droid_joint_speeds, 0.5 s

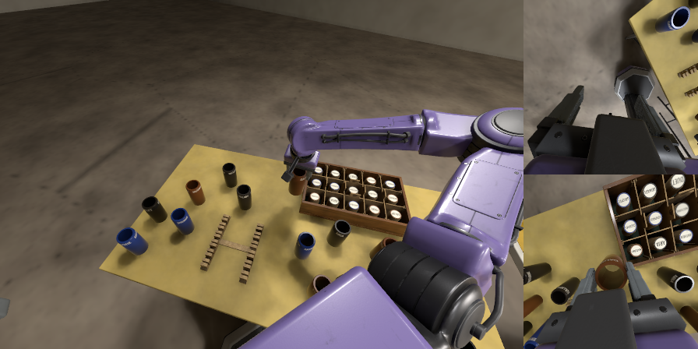R joints 149 69 24 123 -71 -89 123, 452 -368 199, 19 -22 -96, -78 -63 -1, 54. L joints 170 89 29 123 -30 -133 84, 379 377 302, 0 0 -100, 0 -100 0, 94. Torso joints 769. Base. Head -29 49. Camera 118 -38 703, 58 -32 -75, -48 -87 0

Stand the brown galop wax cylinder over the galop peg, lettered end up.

[-0.30, 1.35, 0.79, 0.23, 0.08, -1.37, 0.18, 0.49, 0.00, 0.01, 0.01, 0.00, 0.01, -0.02, 0.01, 0.00, 0.000, 0.000, 0.000, 0.000, 0.00, 0.00]
